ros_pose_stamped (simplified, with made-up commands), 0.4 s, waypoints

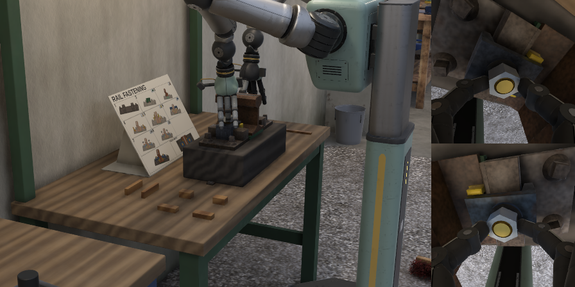R 406 -86 202, -1 17 -99, -7 -98 -17, 27, tips 0 -24 144, 23 90 139, 0 21 146, -23 94 136. L 405 91 200, 0 -18 -98, 41 -90 16, 27, tips 0 24 144, 23 -95 135, 0 -21 145, -23 -95 136. Base. Camera -433 2006 752, 40 -87 -30, -91 -42 0
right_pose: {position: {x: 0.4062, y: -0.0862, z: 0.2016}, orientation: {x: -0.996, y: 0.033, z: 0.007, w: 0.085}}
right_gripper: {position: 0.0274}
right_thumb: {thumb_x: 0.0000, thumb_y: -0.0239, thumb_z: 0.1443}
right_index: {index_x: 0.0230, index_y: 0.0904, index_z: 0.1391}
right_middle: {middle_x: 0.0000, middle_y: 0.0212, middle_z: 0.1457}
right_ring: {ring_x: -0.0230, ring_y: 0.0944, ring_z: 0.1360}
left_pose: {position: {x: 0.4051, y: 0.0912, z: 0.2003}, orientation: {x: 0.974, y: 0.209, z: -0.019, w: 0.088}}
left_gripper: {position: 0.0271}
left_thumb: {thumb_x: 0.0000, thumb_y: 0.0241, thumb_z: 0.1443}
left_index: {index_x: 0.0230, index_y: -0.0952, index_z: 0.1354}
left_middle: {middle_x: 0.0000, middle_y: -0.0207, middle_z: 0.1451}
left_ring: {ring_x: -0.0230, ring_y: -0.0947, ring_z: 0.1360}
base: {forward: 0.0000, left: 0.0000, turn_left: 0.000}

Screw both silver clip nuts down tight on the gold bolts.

right_pose: {position: {x: 0.4058, y: -0.0861, z: 0.2020}, orientation: {x: -0.883, y: 0.461, z: 0.046, w: 0.073}}
right_gripper: {position: 0.0126}
right_thumb: {thumb_x: 0.0000, thumb_y: -0.0158, thumb_z: 0.1424}
right_index: {index_x: 0.0230, index_y: 0.0889, index_z: 0.1400}
right_middle: {middle_x: 0.0000, middle_y: 0.0090, middle_z: 0.1420}
right_ring: {ring_x: -0.0230, ring_y: 0.0888, ring_z: 0.1401}
left_pose: {position: {x: 0.4053, y: 0.0902, z: 0.2012}, orientation: {x: 0.968, y: -0.234, z: 0.025, w: 0.091}}
left_gripper: {position: 0.0122}
left_thumb: {thumb_x: 0.0000, thumb_y: 0.0135, thumb_z: 0.1410}
left_index: {index_x: 0.0230, index_y: -0.0872, index_z: 0.1407}
left_middle: {middle_x: 0.0000, middle_y: -0.0054, middle_z: 0.1407}
left_ring: {ring_x: -0.0230, ring_y: -0.0868, ring_z: 0.1412}
base: {forward: 0.0001, left: 0.0002, turn_left: 0.000}
